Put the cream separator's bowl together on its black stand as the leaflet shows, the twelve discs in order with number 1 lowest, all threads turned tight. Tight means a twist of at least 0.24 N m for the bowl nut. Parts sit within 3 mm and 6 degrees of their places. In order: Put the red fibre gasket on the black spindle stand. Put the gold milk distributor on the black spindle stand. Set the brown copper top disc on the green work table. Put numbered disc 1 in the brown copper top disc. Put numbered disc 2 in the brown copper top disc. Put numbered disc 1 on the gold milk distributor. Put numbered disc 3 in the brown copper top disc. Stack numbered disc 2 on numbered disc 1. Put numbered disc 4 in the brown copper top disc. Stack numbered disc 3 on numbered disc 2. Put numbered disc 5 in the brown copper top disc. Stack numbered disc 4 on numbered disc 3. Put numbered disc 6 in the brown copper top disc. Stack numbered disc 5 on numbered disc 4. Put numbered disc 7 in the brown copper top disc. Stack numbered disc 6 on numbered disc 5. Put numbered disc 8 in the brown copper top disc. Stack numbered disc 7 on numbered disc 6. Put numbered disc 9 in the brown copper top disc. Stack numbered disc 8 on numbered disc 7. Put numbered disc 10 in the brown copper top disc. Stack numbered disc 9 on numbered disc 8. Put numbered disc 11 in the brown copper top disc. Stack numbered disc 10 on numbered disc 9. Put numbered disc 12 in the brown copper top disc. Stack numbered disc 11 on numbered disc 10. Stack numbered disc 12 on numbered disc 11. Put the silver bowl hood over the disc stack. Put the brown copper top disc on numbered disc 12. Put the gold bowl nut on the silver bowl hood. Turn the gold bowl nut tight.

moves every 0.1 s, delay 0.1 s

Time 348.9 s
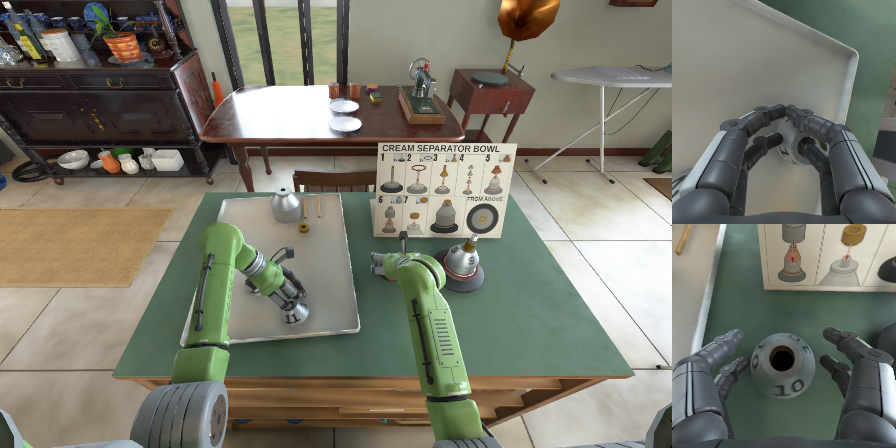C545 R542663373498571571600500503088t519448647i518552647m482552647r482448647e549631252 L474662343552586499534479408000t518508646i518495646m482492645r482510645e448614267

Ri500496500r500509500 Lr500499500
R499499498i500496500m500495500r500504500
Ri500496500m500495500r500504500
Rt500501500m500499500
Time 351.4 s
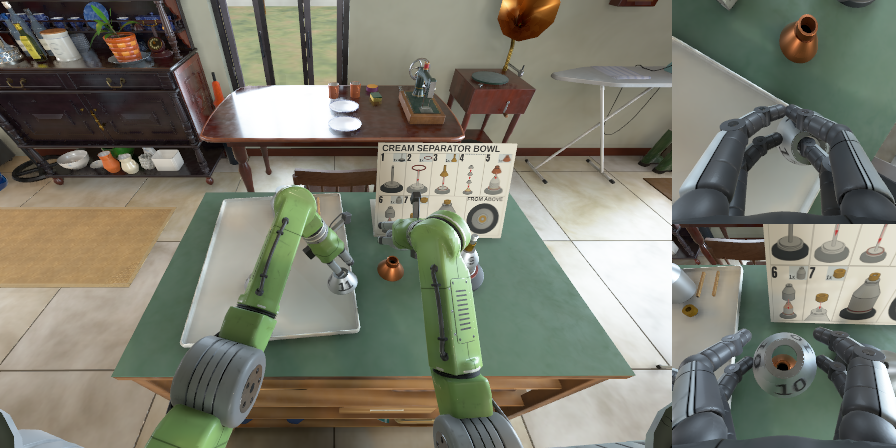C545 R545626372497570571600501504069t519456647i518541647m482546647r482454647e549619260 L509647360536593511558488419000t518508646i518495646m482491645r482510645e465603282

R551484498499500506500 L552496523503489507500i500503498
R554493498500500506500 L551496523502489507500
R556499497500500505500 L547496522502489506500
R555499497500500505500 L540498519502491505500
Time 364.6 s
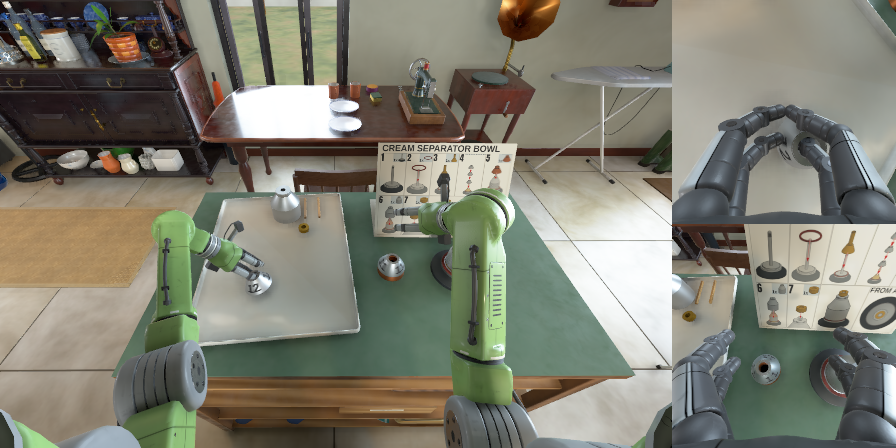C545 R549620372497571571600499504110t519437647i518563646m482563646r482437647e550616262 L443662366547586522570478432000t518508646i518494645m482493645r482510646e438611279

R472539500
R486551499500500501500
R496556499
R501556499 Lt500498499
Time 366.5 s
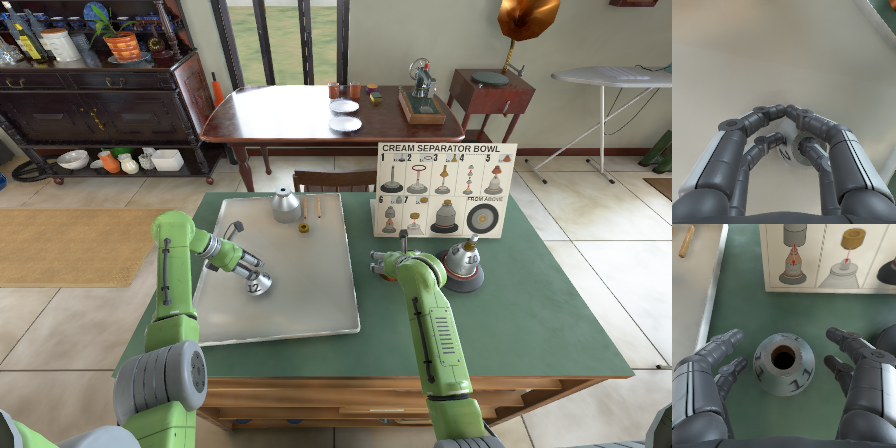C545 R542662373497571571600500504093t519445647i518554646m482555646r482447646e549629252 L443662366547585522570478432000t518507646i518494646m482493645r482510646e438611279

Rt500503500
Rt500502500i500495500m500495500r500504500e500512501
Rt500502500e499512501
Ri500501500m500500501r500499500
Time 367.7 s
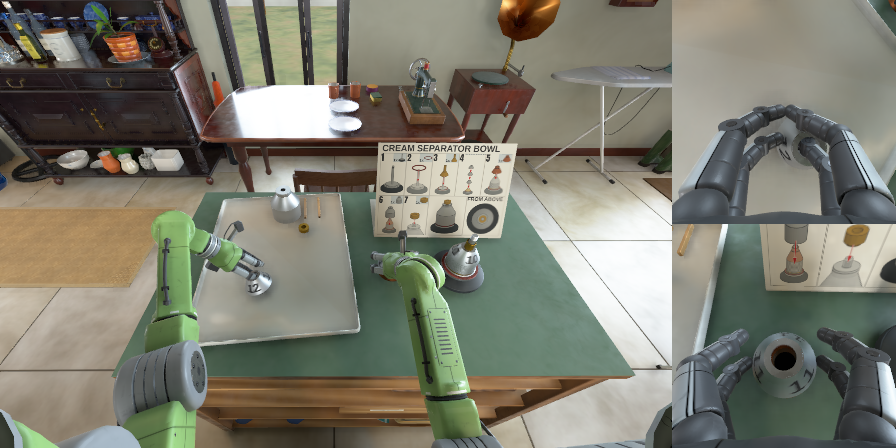C545 R542663373497571571600500504074t519454647i518544646m482547647r482453647e549631253 L443662366547585522570478432000t518507646i518494646m482493645r482510646e438611279

Rt500503500
Rt500501500i500496500m500495500r500504500
R500498499r500505500 L501498499
R500490499t500501500i500495500m500494500r500506500 L501490499
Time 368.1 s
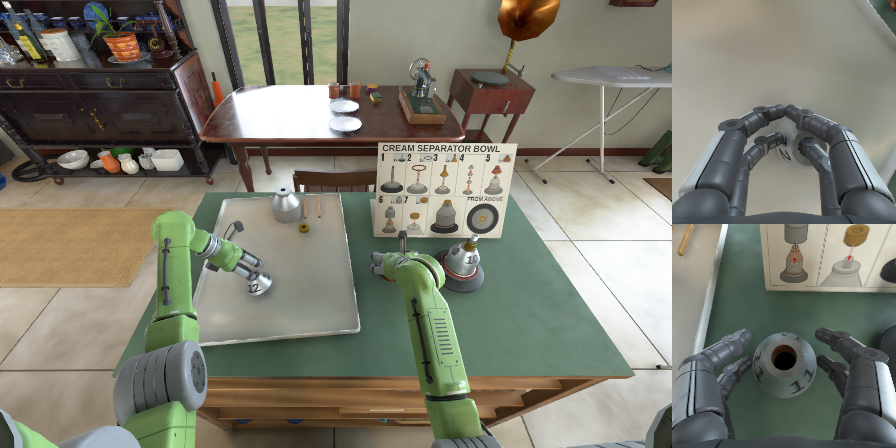C545 R541662373497571571600500504068t519456647i518540646m482546647r482454647e549631253 L443661366547586522570478432000t518507646i518494646m482493645r482510646e438611279

R500479499 L504480499
R501465499 L515470501
R501455499i500504500m500497500r500503500 L528467502500500501500
R501447499m500496500r500504500 L542474503500500504500
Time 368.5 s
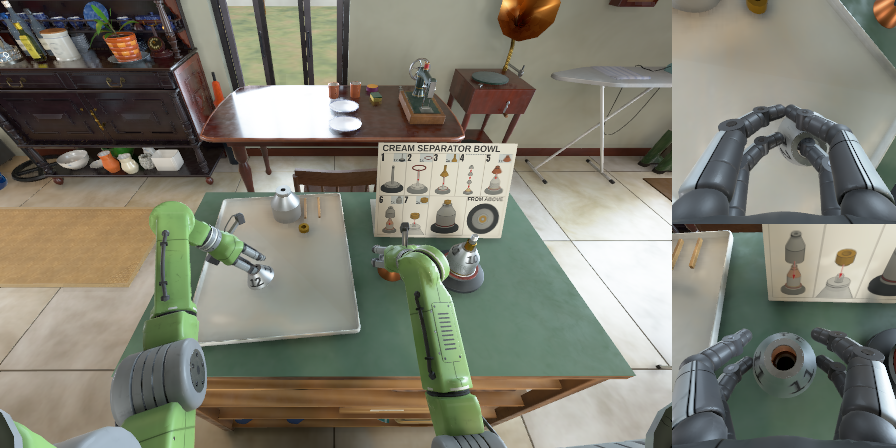C545 R542650373497571571600500504066t519457647i518539646m482546647r482454647e549628254 L448652366547586522571479433000t518507646i518494646m482493645r482510645e440607278

R501445499m500495500r500505500 L551486504499500506500
R506445499 L556494505499500506500
R514448499m500494500r500506500 L556496505500499505500
R528458498500500502500r500507500 L556497505500499504500
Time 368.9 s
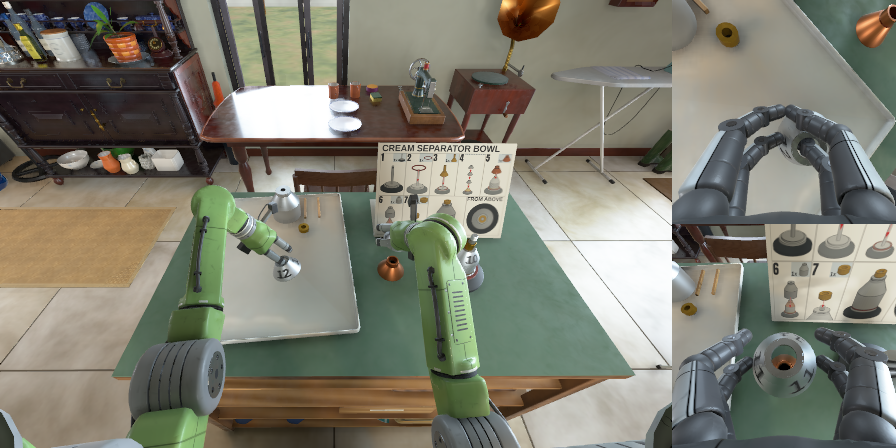C545 R544628373497571571600500504069t519457647i518542646m482546647r482454647e549621260 L470648368539590521573484433000t518507646i518494646m482493645r482510645e449605279

R540470497500500505500m500493500 L555497505500500504500
R550483497500500506500r500508500 L556497505500500505500
R554493497500500506500m500492500 L556497504500500505500
R556498497500500506500m500491500r500509500 L556497504500499505500
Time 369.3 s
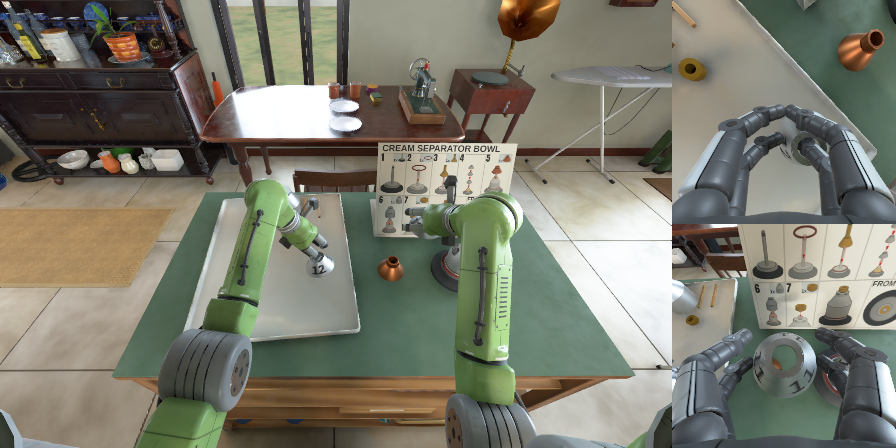C545 R563620372492570571600508504070t519457647i518542646m482546647r482454647e554617263 L493647371532592521574489433000t518507646i518494646m482493645r482510645e458603283

R556500497499500506500 L555497505500499504500
R554501497500500506500m500490499r500509499 L555497505501500504500
R550504497500500505500r500510499 L555497504501500504500
R535517497500501503500m500490499 L554497504500499505500
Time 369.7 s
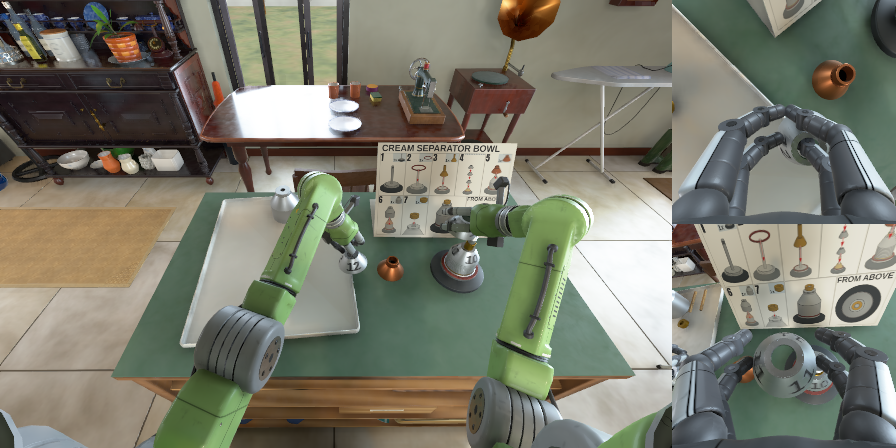C545 R587621371485569570598517504070t519457647i518542646m482545646r482454646e562614266 L518647373525595521575495434000t518507646i518494646m482493645r482510645e470599289

R519530497m500489499r500511499 L553496504500499505500
R507534498 L549496504500500504500
R501529498m500488500r500512500 L542498503501500503500
R499523498 L529504502501500502500
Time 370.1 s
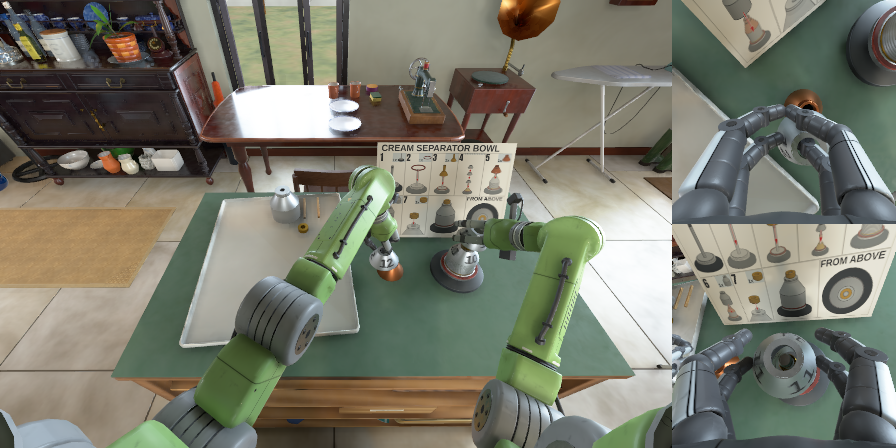C545 R590635370485569570598517504070t519457647i518542646m482545646r482454647e562618264 L537646375519596521576499435000t518507646i518494646m482493645r482510645e483591296

R498519498r500513500 L517510501
R499510499m500487499r500513499 L507515500
R498504499r500514499 L501516500
Rm500486499e503506504 L498511499e500517501
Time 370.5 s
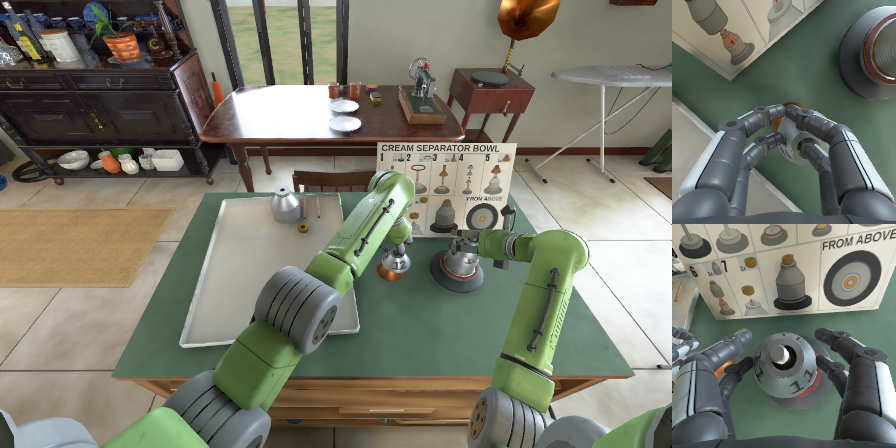C545 R590639370485569570598517504070t519457647i518542646m482545647r482455647e561620263 L541652375518596521576500435000t518507646i518494646m482493645r482510645e486592297

hold
Rm500485499r500515498
L499498499
Rr500516498
Rm500484499
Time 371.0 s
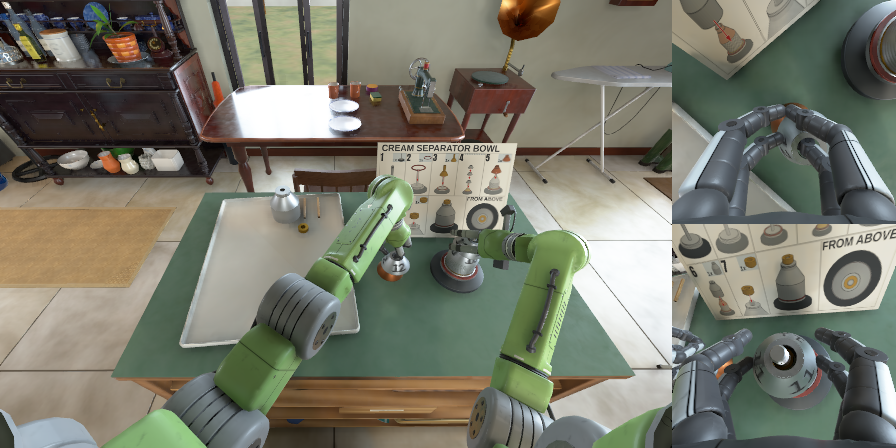C545 R590639370485569570598517504070t519457647i518542646m482545647r482455646e562621263 L541653375519596521576500434000t518507646i518494646m482493645r482510645e486596297

hold
Rm500483499r500516499
Rr500517499
Rm500482499
Rm500482498r500518498
R498498499 L498499499
Rm500481498
Rr500519498
hold
Rr500520498
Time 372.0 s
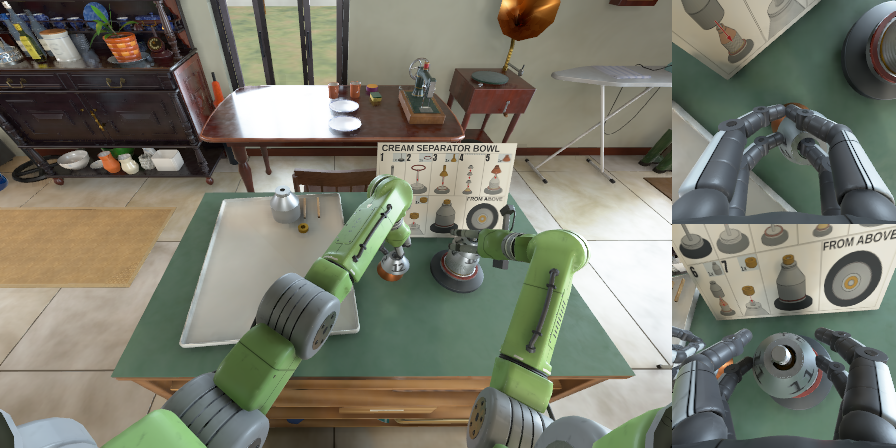C545 R590639370485569570598517504070t519457647i518542646m482545647r482455646e562621263 L540653375519596521576500434000t518507646i518494646m482493645r482510645e486596297

R499500499m500480498 Lt500499500i500501500m500499500r500499500
R499502499499500501500r500521498 L498500498t500506500i500494500m500493500r500505500
R499503500 L498501499t500513501i500486501m500487501r500511501
R499502499m500479498 L499502499t500514501i500484501m500486502r500513501
R498502499r500522498 L499501499m500490501r500511501
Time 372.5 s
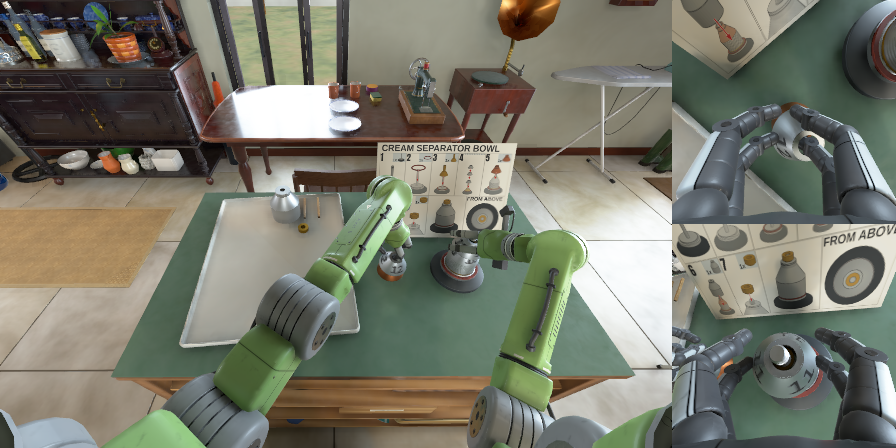C545 R590640370485570570598518503070t519457647i518542646m482545647r482455647e562621264 L540653375518596521576500435019t518519647i518483646m482482646r482519646e486596297

R497502499m500479497 Lt500504500r500506500
R497501499m500478497r500522497 Lr500502500
R497501498r500523497 Lr500499500
R498502498 L500495496r500499500
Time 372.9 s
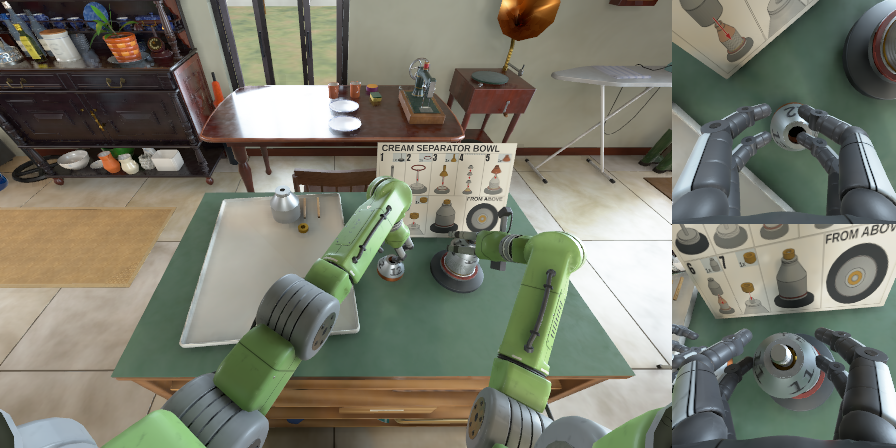C545 R589641370485570570598518503070t519457647i518542646m482545646r482455647e561622263 L540654375518596521576500434029t518523647i518477647m482477647r482524647e486596297

R498503499m500477497 L502487492
R499505499500500497500r500523497 L503480490
R499507499501500493500r500524497 L503478491
R500508499501500489500m500476497 L502482494
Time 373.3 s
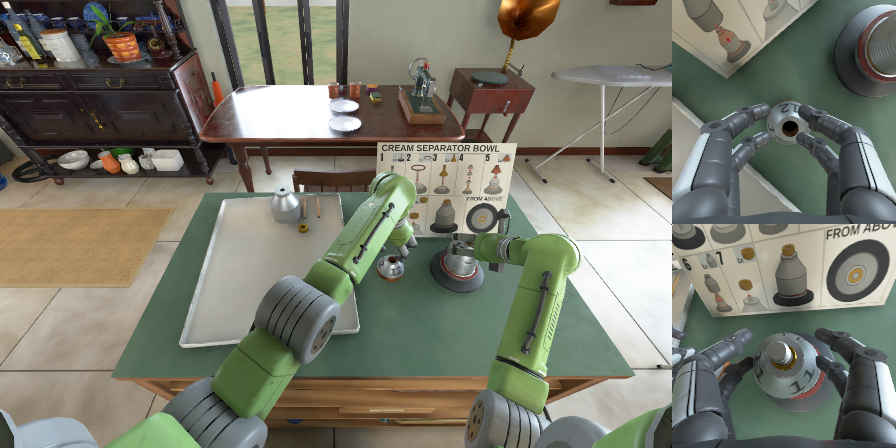C545 R589644370488570570599514504070t519457647i518542646m482545647r482455647e560623262 L541647372519596521576500435029t518523647i518477647m482477647r482523647e486594295

R500506499501500488500 L500490496
R500505499500500490500
Rm500475497r500525497e498508499
R499500499m500475496
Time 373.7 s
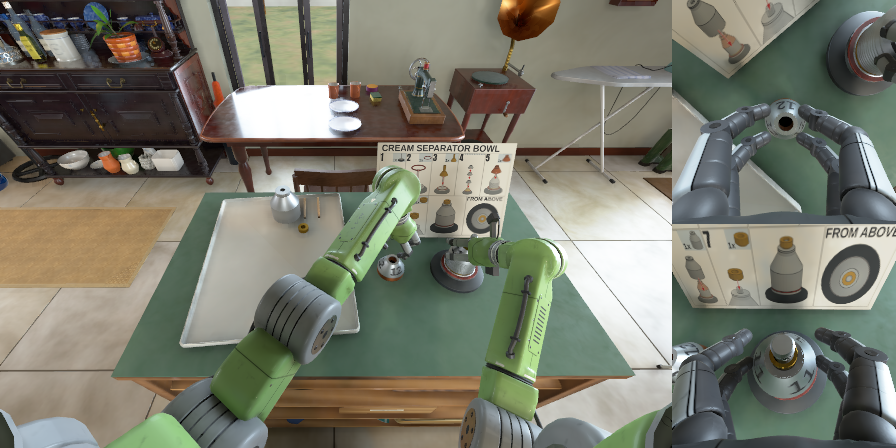C545 R590646370497571570600501504070t519457647i518542646m482545647r482455647e558625261 L542645372519596521576500434029t518523647i518477647m482477647r482523647e487593295

R499499499
Rm500474496r500526496 L499499499
R499499499
Rm500474496
Rt500494500i500507500m500480498r500520498 L497495500t500505500i500495500m500495500r500505500
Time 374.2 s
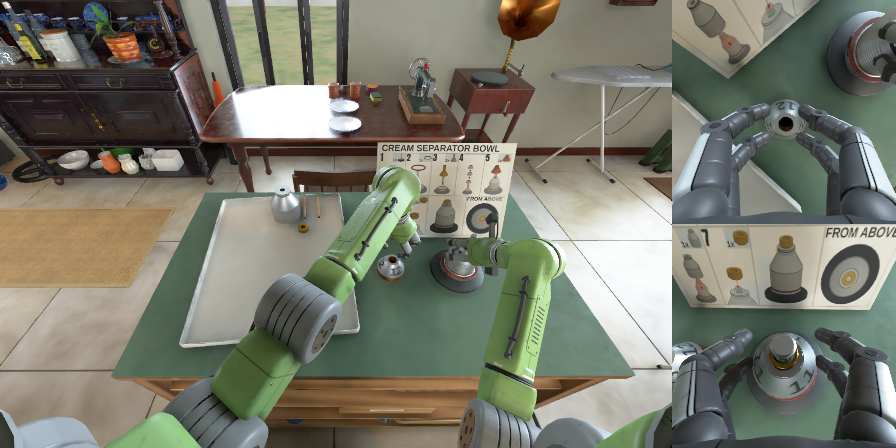C545 R590646371497571570600501504070t519457647i518542646m482545646r482455647e558625261 L542645372519596521576500434029t518523647i518477647m482477647r482523647e487593295

Rt500488500i500512500m500487500r500514500 L495486501t500511500i500489500m500489500r500510500
Rt500484500i500517500m500494502r500506502 L486482507501498499500t500515500i500484500m500485500r500515500
Rt500485500i500515500m500500503r500500503 L473485515503496498500t500517500i500482500m500482500r500518500
Rm500503503r500497503 L461492522505494498500t500518500i500482500m500482500r500519500
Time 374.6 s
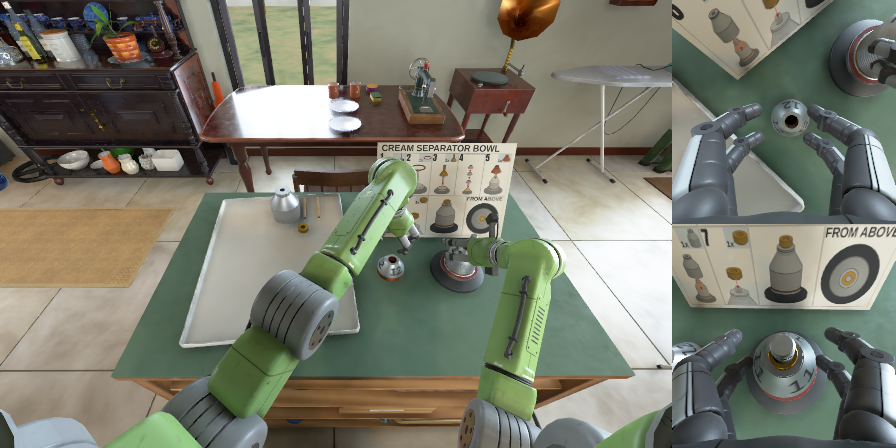C545 R590646371497571570600501504102t519440647i518559647m482546648r482454648e558625261 L536639375519595523577500437060t518538647i518462647m482463647r482537647e483591296

Rm500506502r500495502 L456494526506494497500t500518500i500482500m500481500r500519500
Rm500509500r500491500 L454496528506494497500t500518500i500482500m500482500r500518500
Rm500512497r500488497 L453497528506494497500t500516500i500481500m500482500r500518500
R500494499t500501500m500511497r500489497 L453496528506493497500t500513499i500485499m500485499r500515499
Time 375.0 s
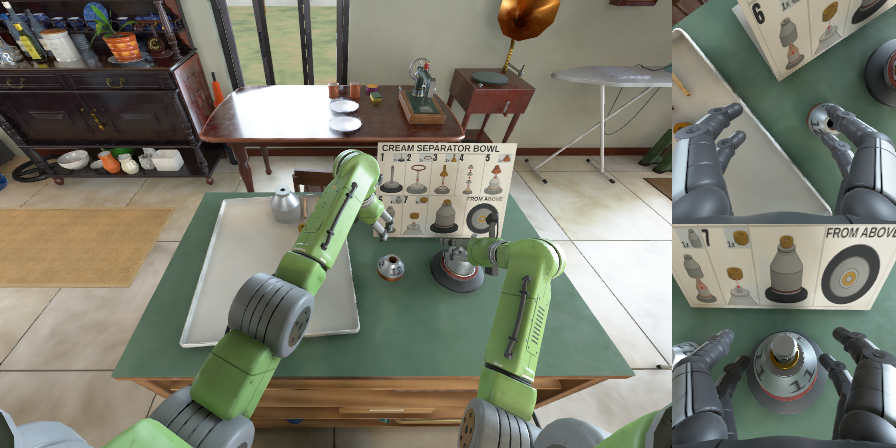C545 R590646370497571570600501504111t519436647i518563647m482555649r482445649e559625261 L519638387521592532582501444106t518562647i518439648m482439647r482561647e475595297

R500484499 L453496527506493497500
R499469499 L453496527506494497500t500505499i500496499
R497456498r500498499 L453497527506494497500t500502500
R488449499 L453496528506493497500m500499500e480505510
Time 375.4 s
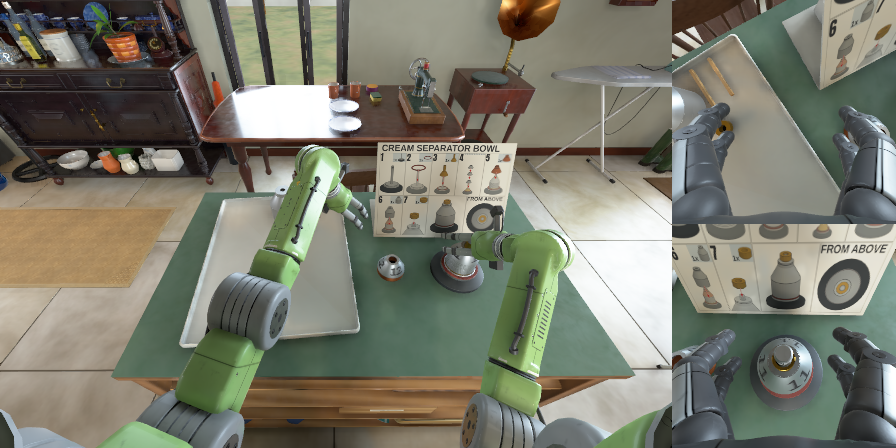C545 R590635370497571570600501503109t519437647i518563647m482562647r482438647e560622263 L500636400522588541587502451123t518570646i518431647m482431646r482570646e466596300

R475453500 L453497528506493497500e481505511
R461464500 L454496528506494498500e481503512
R450479500 L454496528507494498500e481500512
R444489500500499499500 L453497527507493497500
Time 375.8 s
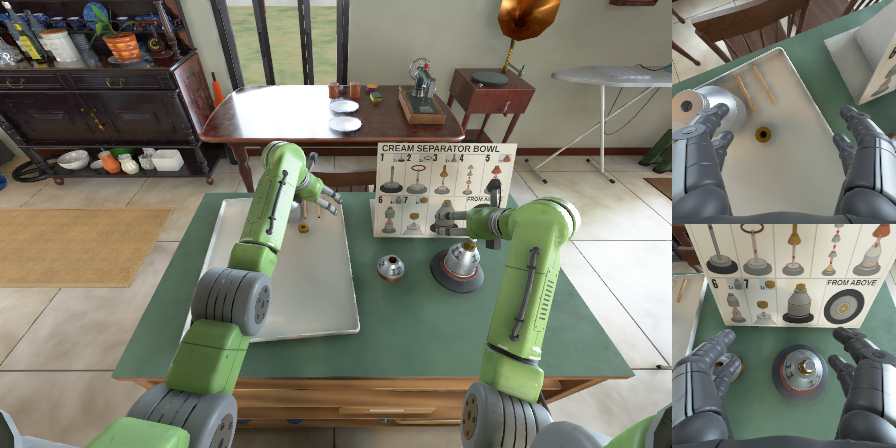C545 R576621371497571570600501503110t519437647i518563647m482562647r482437647e557617264 L481635412521584550591502459123t518570647i518430647m482430646r482570646e458597305

R442493500 L453496527506493497500
R442495500501500500500 L454496527506493497500
R442499501 L456496527507493497500
R450511501 L465501521506495498500
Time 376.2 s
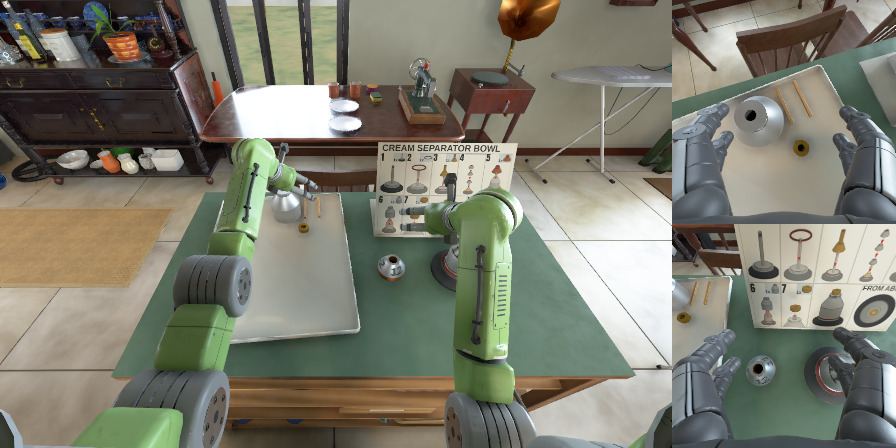C545 R552619371498571571600500503110t519437647i518563647m482562647r482437647e550617262 L462634424519579558595500468123t518570647i518430647m482430646r482570646e450595310

R463530500 L477506513504497499500
R478547499500499500500 L489508506
R491554498 L497504501501499500500
R499556498
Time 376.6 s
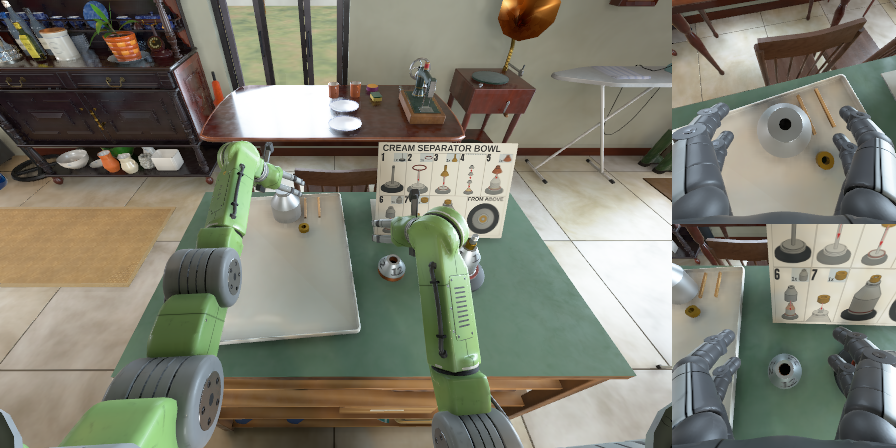C545 R541638372498571570600500504110t519437647i518563647m482562647r482437647e548623257 L456636428519577562596500471123t518570647i518430647m482430646r482570646e448594312

R501555498
R501549499 L501499499
R500536499
R500521499
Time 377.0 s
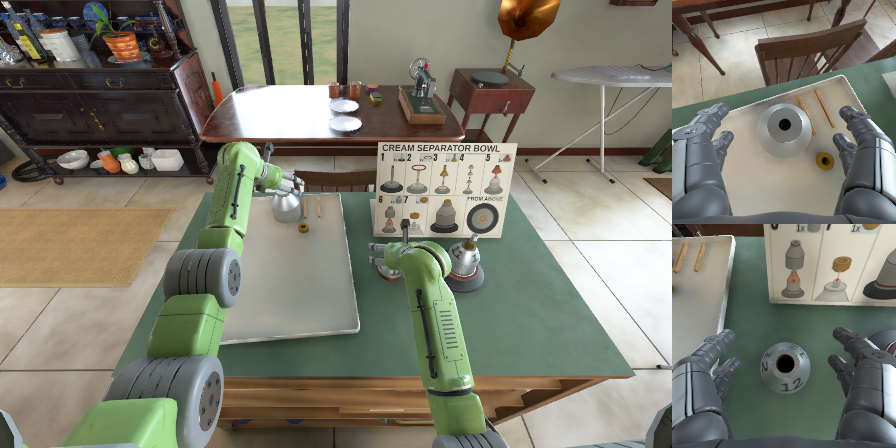C545 R541655372497571571600500504110t519437647i518563647m482562647r482437647e548629253 L456636428518577562596500471123t518570647i518430647m482430646r482570646e448595312

R500509499
hold
hold
hold
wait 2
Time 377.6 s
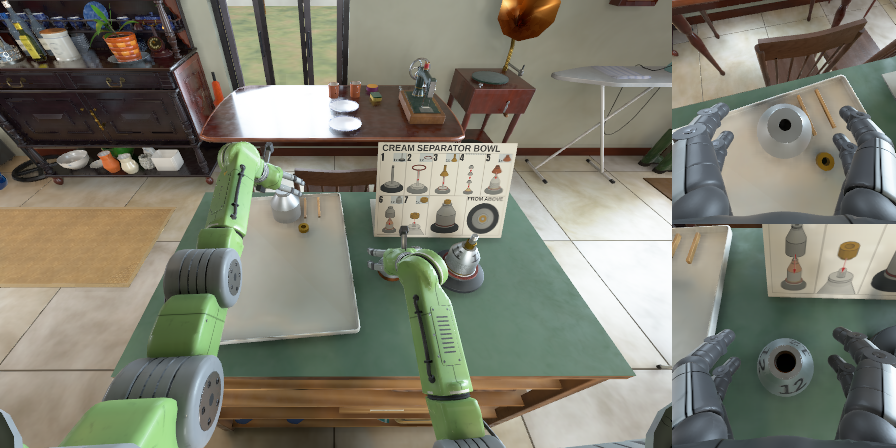C545 R541657372497571571600500504110t519437647i518563647m482562647r482437647e549629252 L456636428518577562596500471123t518570647i518430647m482430646r482570646e448595312

hold
R501500499 L502499498
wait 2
L500499499
hold
Rt500503500i500497500m500499500r500503500 L500501499
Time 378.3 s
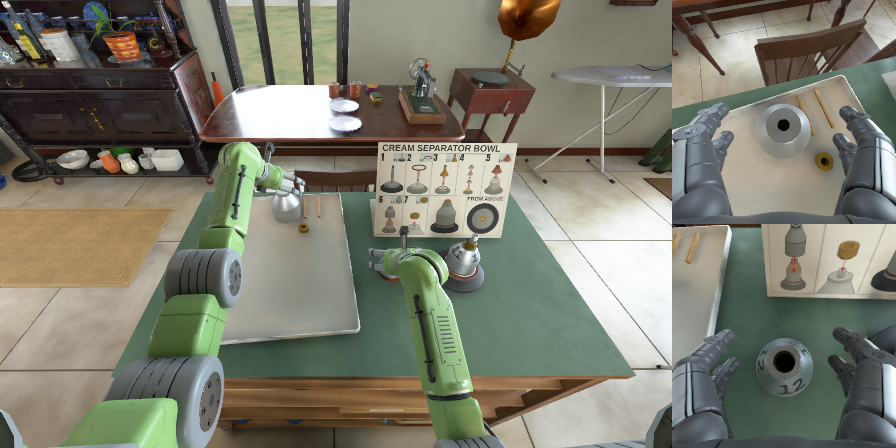C545 R542658372497571571600500504110t519437647i518563647m482562647r482437647e549629252 L456636428518577562596500471123t518570647i518430647m482430646r482570646e448595312

R501504499t500505500i500492500m500493500r500508500 L500508499
R501509498i500495500m500490500r500505500 L500517499
R501511498t500503500i500495500m500496500r500505500 L501527499
R501510498i500495500m500496500r500505500 L501534500
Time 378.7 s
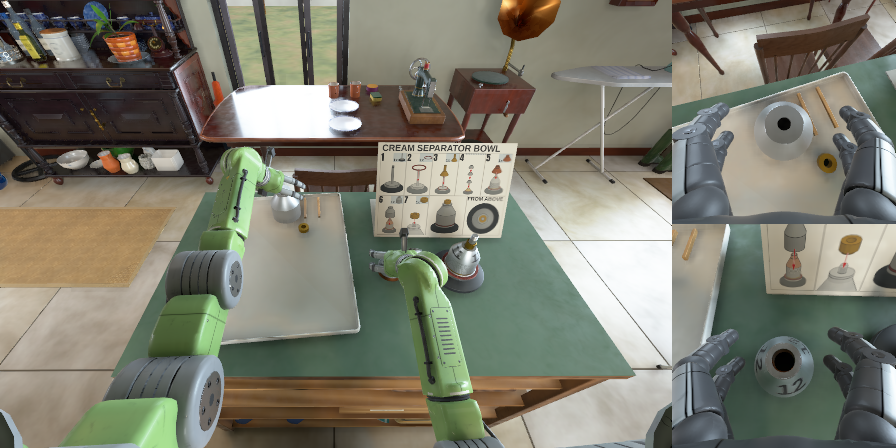C545 R542661372497571571600500504099t519442647i518557647m482555647r482443647e549630251 L456643429518577562596500471123t518570647i518430647m482430646r482570646e448597312

R501506498t500502500 L501537500
Rt500503500 L500535500
Rt500504500r500501500 L500530499
Rt500502500i500496500m500497500r500504500 L500522499
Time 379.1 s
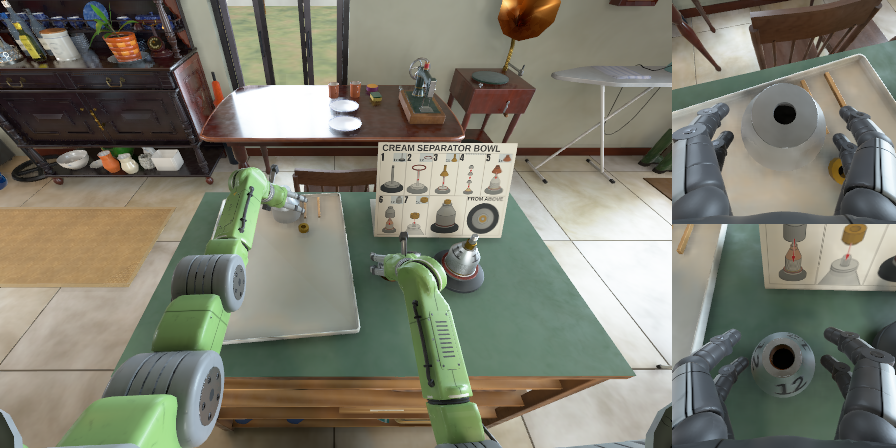C545 R542662371497571571600500504091t519445647i518553647m482553647r482447647e549630251 L457657429519577561596500471123t518570647i518430647m482430646r482570646e448600313

Rt500501500m500496500 L500512498
Ri500499500m500499500r500501500
Rt500501500i500502500m500502500r500498500 L500499498
hold
Rt500503500i500497500m500498500r500503500 Lt500496500i500503500m500504500r500496500
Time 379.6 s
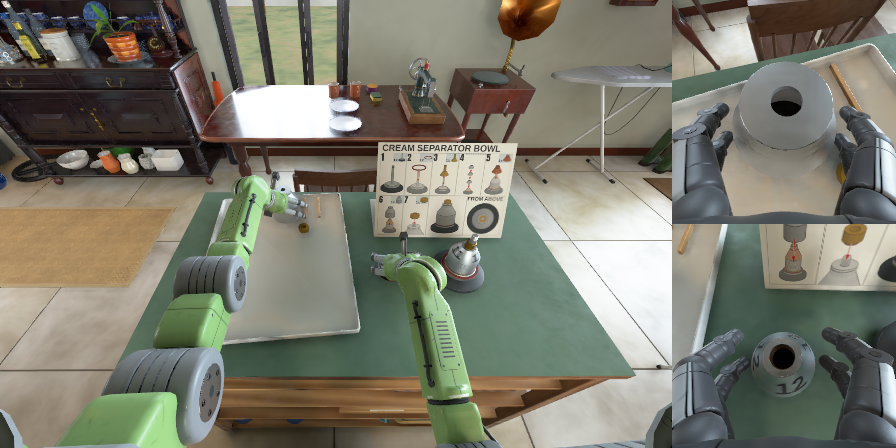C545 R542662371497571571600500504088t519447647i518551647m482552647r482449647e549630251 L457661429518577562596500471123t518570647i518430647m482430646r482570646e448601314

R499500500t500506500i500495500m500494500r500505500 Lt500491500i500509500m500509500r500491500
R498500500i500495500m500491500r500505500 Lt500488500i500512500m500513500r500487500
Rt500504500i500495500m500496500r500505500 Lt500491500i500512500m500512500r500488500
Ri500496500m500496500r500504500 Lt500494500i500510500m500505500r500495500
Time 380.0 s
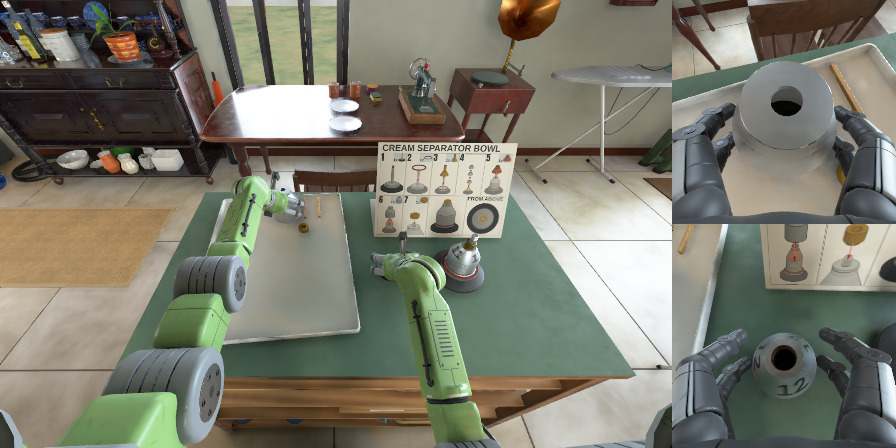C545 R541663372497571571600500504078t519453647i518546647m482546647r482453646e549630251 L457661429518577562596500471099t518558647i518442647m482443646r482557646e448601314

Rt500502500m500501500r500501500 Lt500496500i500505500m500506500r500494500
Rt500503500 Lt500495500i500504500m500505500
Rt500503500 Lt500503501i500507501m500507501r500493501
Rt500501500i500496500m500496500r500504500 Lt500496502i500518501m500516501r500483501
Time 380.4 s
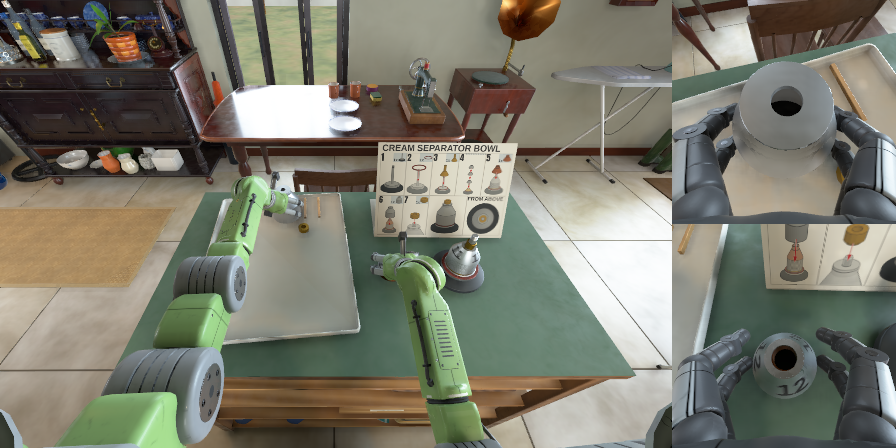C545 R541663372497571571600500504072t519456647i518544647m482547647r482453646e549630251 L457661429518577562596500471093t518557647i518447647m482447647r482554646e448601314

Lt500487501i500528498m500526499r500473499
Rt500501500i500495500m500495500r500506500 Lt500484500i500527498m500526498r500471498
Ri500497500r500505500
L501498498
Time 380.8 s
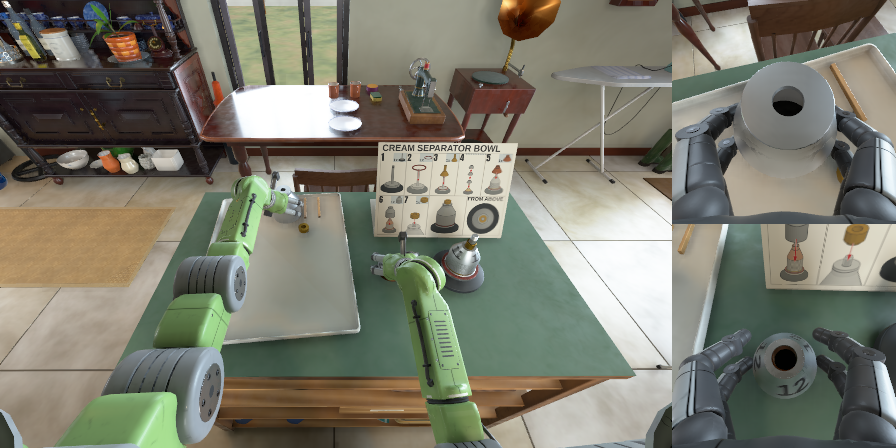C545 R541663372497571571600500504067t519456647i518539647m482546647r482454647e549630251 L457661429518577562596500471090t519554647i518449647m482448647r482553646e448601314

L501493499m500525499
Ri500504500r500503500 L500485499t500488501i500525498m500524499r500473499
L500475499t500489501i500524499m500523499r500474499
Rm500495499r500504500 L500471498t500490501i500523499m500522499r500476499
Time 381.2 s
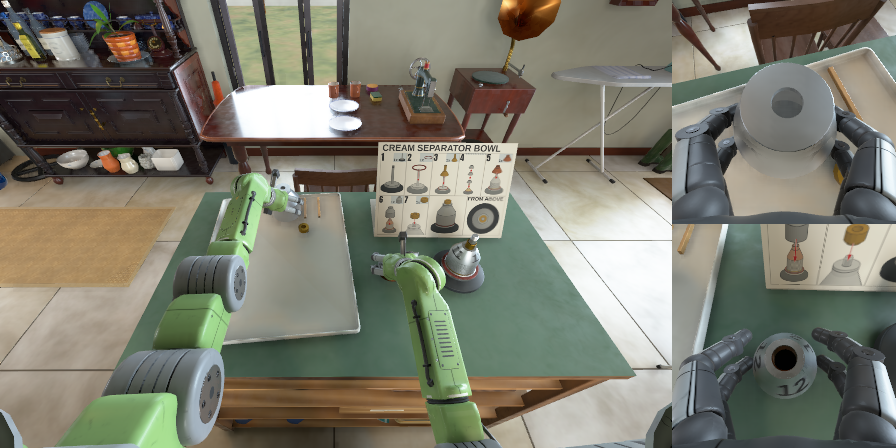C545 R541663371497571571600500504068t519457647i518541647m482546647r482454646e549630251 L457656429518577562596500471090t519555647i518448647m482448647r482553647e448600313

Rm500494499 L500473498i500522499m500521499
Rm500494499r500505500 L500479498i500521499m500520500r500477500
Rm500493500r500506500 L500488498
hold
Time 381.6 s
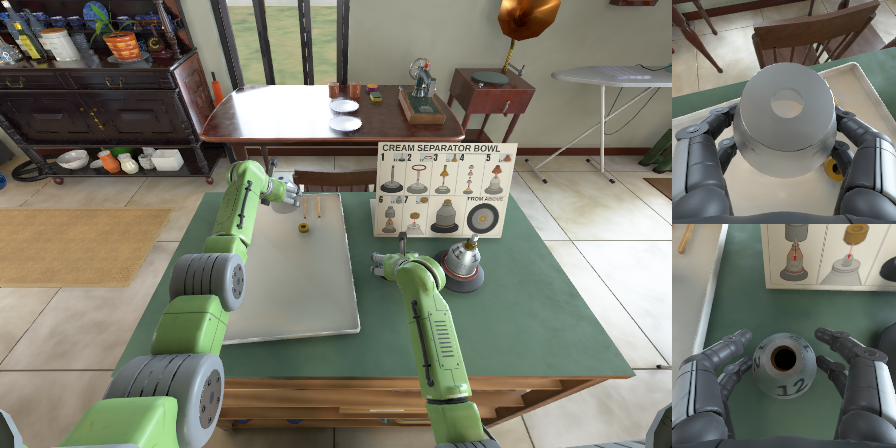C545 R541663372497571571600500504070t519457647i518542647m482545646r482454647e549630251 L457649429518577562596500471090t519555647i518448647m482448647r482553647e448598313

Rm500493500r500507500
Rm500492500r500508500
R500497499 L500497498t500489501i500522499m500521499r500476499
R500490498r500509500
R500479498m500491500
